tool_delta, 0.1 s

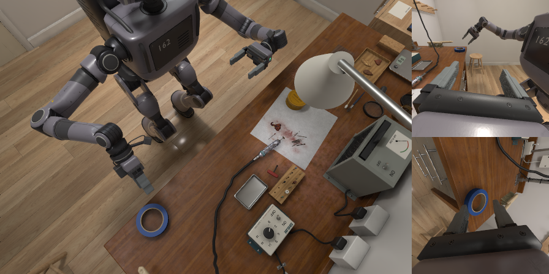R -195 796 162, 41 70 -58, 56 -70 -44, 56. L 148 754 622, -76 7 -64, -63 14 76, 94. Camera 913, 1 92 39, 100 -1 0

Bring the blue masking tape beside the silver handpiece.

R481497520507494470500 L500500500
